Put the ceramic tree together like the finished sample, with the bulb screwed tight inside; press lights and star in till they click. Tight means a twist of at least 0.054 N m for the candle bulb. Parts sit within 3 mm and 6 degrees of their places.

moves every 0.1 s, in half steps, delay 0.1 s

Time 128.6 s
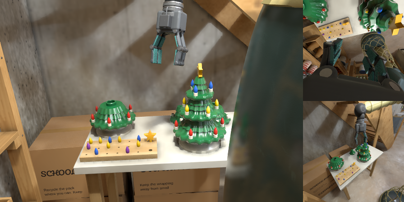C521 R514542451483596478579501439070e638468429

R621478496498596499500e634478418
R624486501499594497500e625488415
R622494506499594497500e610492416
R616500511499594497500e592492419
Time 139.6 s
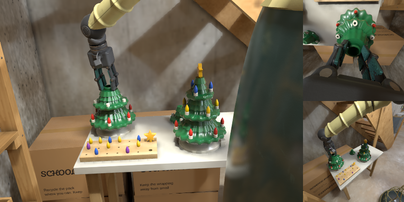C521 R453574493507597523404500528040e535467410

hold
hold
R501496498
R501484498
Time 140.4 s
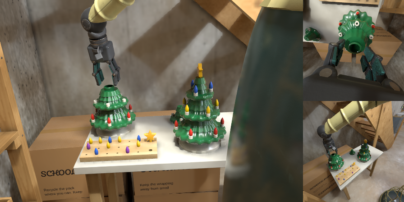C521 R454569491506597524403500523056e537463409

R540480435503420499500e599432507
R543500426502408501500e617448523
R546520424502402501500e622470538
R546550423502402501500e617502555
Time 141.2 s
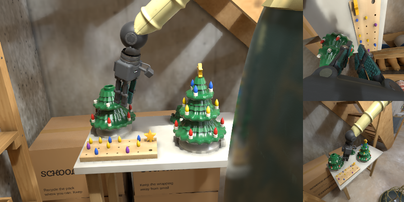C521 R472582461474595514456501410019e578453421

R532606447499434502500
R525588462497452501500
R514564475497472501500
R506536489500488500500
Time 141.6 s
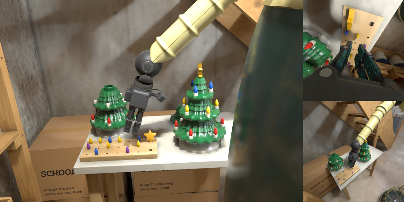C521 R478601451469595502495500400019e588470435

R501518496
hold
R500504500
hold
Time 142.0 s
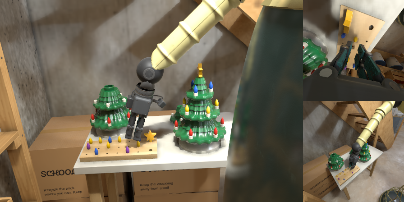C521 R478606450469595500501500400019e588473437

hold
hold
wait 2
R499512502
R499526504
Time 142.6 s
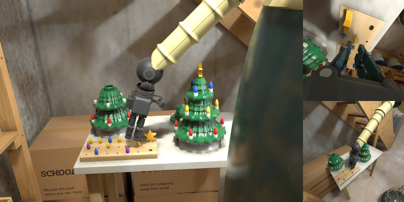C521 R478607450469595500500500400019e588474437

R499534502e494524511
R500530500e495522509
R500520500e494512504
R498510499500500500481e495506503
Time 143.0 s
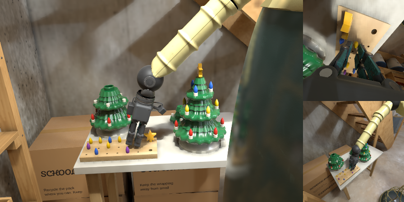C521 R478613451469595500500500400019e586478439

R498504499e497502501
R501502498e498500499
Re501496498
R501498498
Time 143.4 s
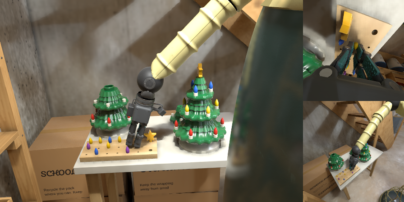C521 R478614450469595500500500400011e585479439

R500486500
R499466502500496500500
R491432508500484500500
R482406515500468500500
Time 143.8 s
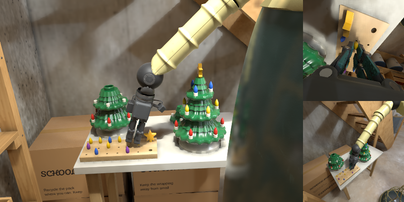C521 R478609451469595499503500400011e587477438

R472390527498448499500
R463386536498432499500e536552526
R457392541498422499500e505558525
R457404543500418500500e469550517
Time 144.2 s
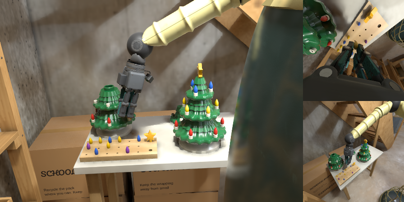C521 R472585457472595487544500410011e597482442

R452422545500414500500e437548511
R451448547500410500500e412548505
R450478549500408500500e395556499
R450502549501408498500e379564492
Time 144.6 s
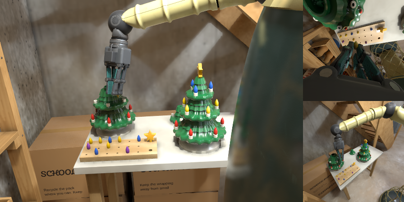C521 R462570467486595472590500455011e585493444

R455522540501418498500
R468536527503442499500
R482536515502468501500
R496526507502486501500
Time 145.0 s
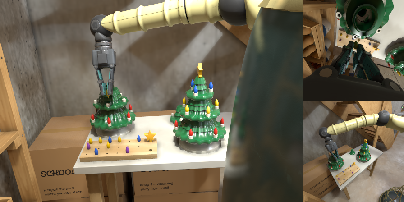C521 R454575475502595468600500505011e563505442

R499514502
hold
R499502497
hold
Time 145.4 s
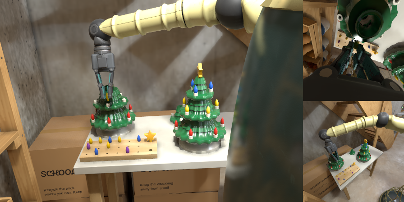C521 R454578476503595469600500509011e560507442

hold
hold
hold
R500500500
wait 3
R499504497
R499508496
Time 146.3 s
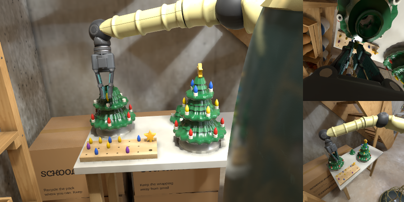C521 R454578476503595469600500509011e560507442

R499510496
R499510497
R501510498
R500510500
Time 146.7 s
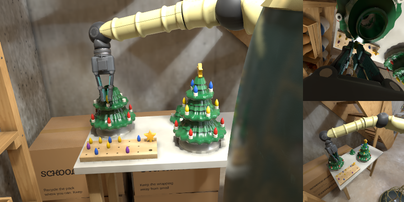C521 R454580475503595469600500509011e560508442

R500512500
R500514500
R500518500
R500518500
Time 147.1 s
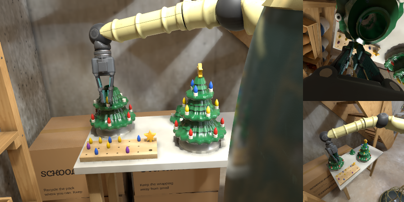C521 R454581475503595469600500509011e560508442

hold
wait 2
R500504500
R500500500500500500510
R500500500500500500508
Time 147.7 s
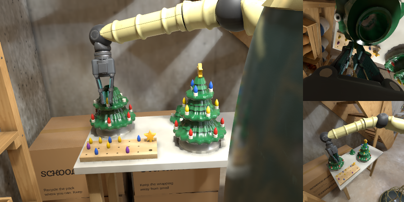C521 R454582475503595469600500509011e560509442

hold
hold
R498496499
R498486499
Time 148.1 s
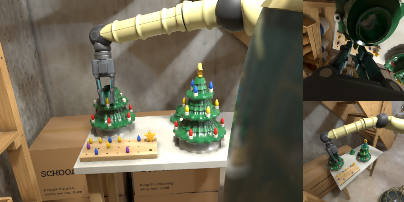C521 R454582475503595469600500509020e561509442

R501472498
R501452496500504500500e509480499
R500442487500512500500e515474501
R498454468500530500500
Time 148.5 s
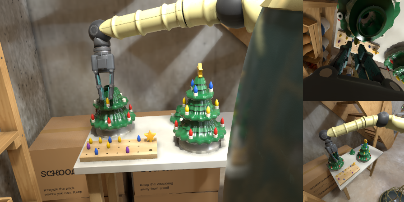C521 R454577475502595469600500508020e561506442

R497480446500548500500
R498518434500560500500
R498552430499564502500
R496584434497562501500e542502512
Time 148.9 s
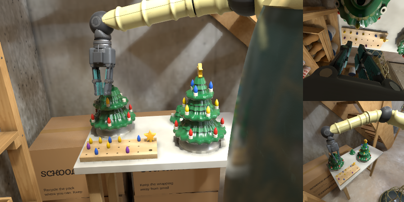C521 R453572464493595471597500476020e570498443

R498602442497554501500e526516511
R498608453499544502500e510518508
R498598461499536502500e501516504
R499576472500526500500e497516503
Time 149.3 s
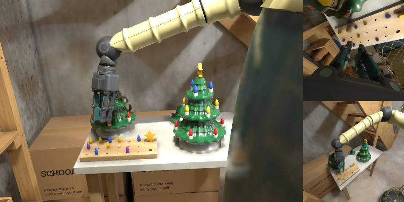C521 R452593452481595476579500439020e576499444

R499556483500514500500
R500532494
R501516498
hold
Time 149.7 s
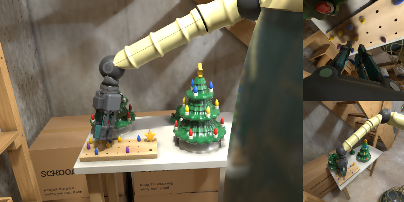C521 R452605448478595478571500430020e575502445

R500502500
hold
hold
hold
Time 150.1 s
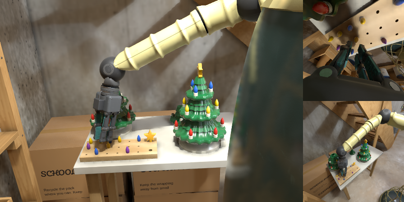C521 R452606448478595478571500430020e575503445

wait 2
R499514497
R499528496500502500500
R501534498
R502532501
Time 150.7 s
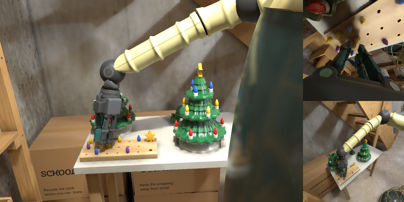C521 R452609448478595478571500429020e574504445

R500522500
R500512500500500500480
R500504500
hold
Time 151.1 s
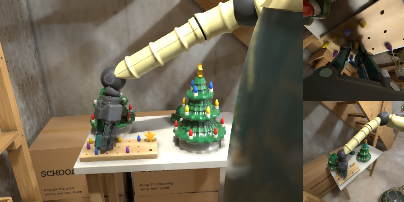C521 R452614448478595478571500429019e573507446

hold
R500498500
R500486500
R498468499
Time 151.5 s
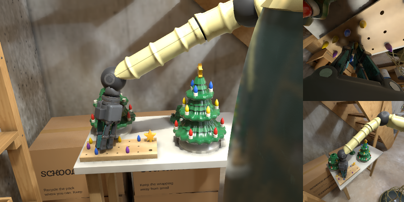C521 R452614448478595478571500429012e573507446

R491438508500502500500e506474496
R480414517500506500500e502466492
R465394531500510500500e490458486
R453390539500512500500e474462483
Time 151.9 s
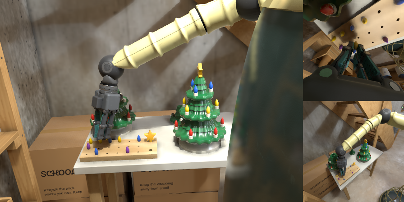C521 R450602450477595479569500428012e574501444

R447388552500514500500e464466480
R449396559500516500500e461472479
R459414575500520500500e461486483
R468436591502522501500e462500488
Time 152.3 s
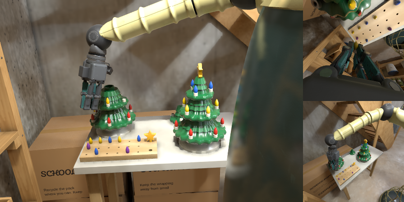C521 R440578461476595481561499421012e567493440

R484476600502524501500e468518494
R497510600502522501500e473532500
R502532577502516501500
R503540543502510501500
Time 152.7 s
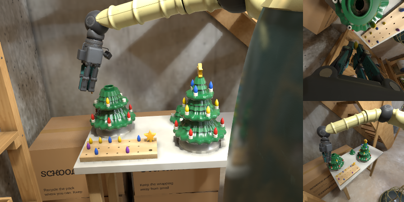C521 R436571481473595485548499412012e559497439

R501532517
R503518505
R502508501
hold
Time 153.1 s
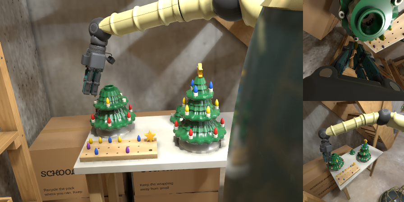C521 R436577487472595486544500410012e558501439

R500502500
hold
hold
hold
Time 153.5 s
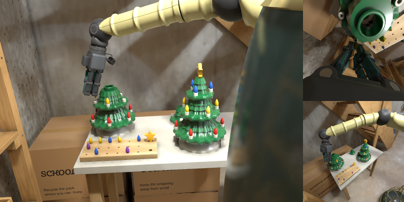C521 R436578487472595486544500410012e558501440

hold
R499502497
R498506499
R498510499
R498512499
R498512499
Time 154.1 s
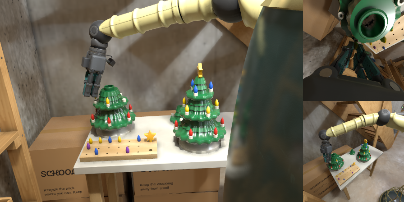C521 R436579487472595486544500410012e557502440

R500510500
R501510498
R501512498
R501516498
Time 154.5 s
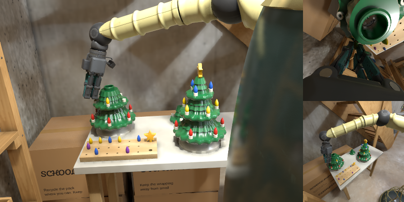C521 R436581487472595487544500410012e557503440

R500518500
R500516500
hold
hold
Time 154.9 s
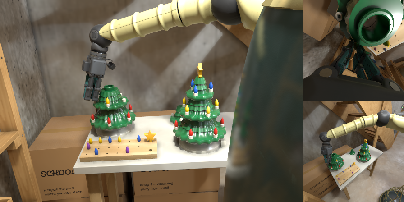C521 R436583487472595487544500410012e557504440

R501504498
R501500498500500500510
R500500500498500499508
hold
hold
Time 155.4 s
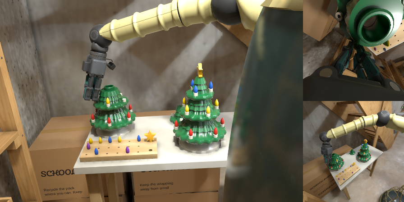C521 R436583487472595486544500410012e557504440

hold
hold
hold
hold
R501496498
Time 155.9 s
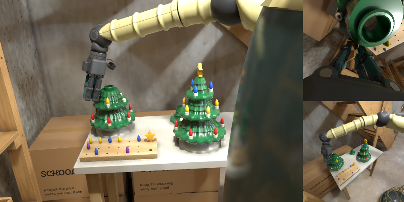C521 R436583487472595486544499410020e557504440

R501486498
R501472498502502501500
R499452496502506501500e509474497
R499440489500516500500e513460494
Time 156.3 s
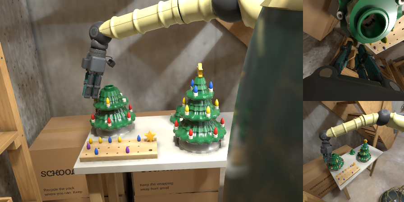C521 R436579487472595487543500410020e557502439

R499452472500538500500e520442492
R496476454500558500500
R495506446500570500500
R495528444499576502500
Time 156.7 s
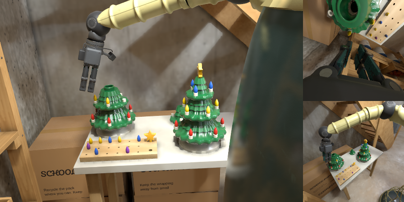C521 R435571480469595497511500401020e561490437

R495556444499576502500
R497584446500574500500e440448447
R498600449498570499500
R498606455498564499500
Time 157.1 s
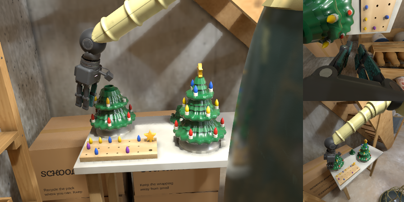C521 R435583469471595512462500407020e554475427

R499590466500548500500
R499570477502530501500
R499544489500514500500
R499524496500506500500
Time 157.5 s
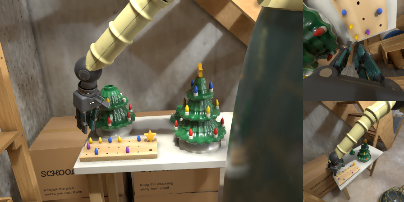C521 R434604462477595522431500428020e537473416

R502510501
R501504498
hold
hold
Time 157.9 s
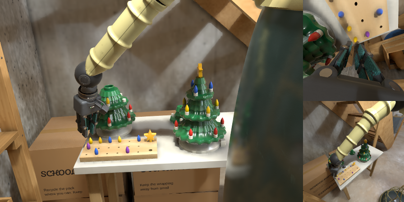C521 R434606461478595522429500429020e534474415

hold
hold
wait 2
R499514502
R501526504e496522511
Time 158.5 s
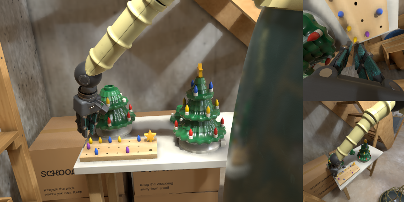C521 R434606461478595522430500429020e534474415

R501534503
R499532502
R501524498
R501512498500500500480
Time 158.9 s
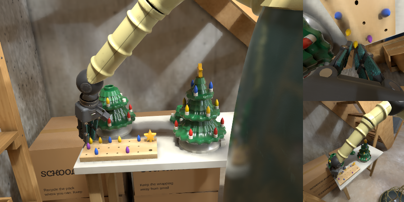C521 R434613462478595522430500429020e533479417

hold
hold
R500500500
R500498500
R500486500
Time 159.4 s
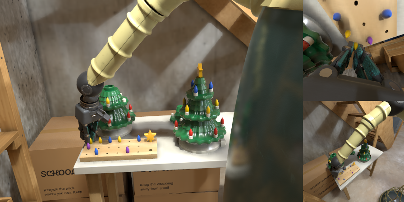C521 R434614462478595522430500429012e532480417

R499468502
R492442510
R484420522
R473406544e525490512
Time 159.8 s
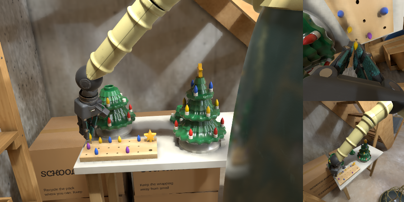C521 R434607463478595522430500429012e534476416

R464398564e520506517
R459398573e508516515
R462400576e498520512
R480406582502502501500e499522515
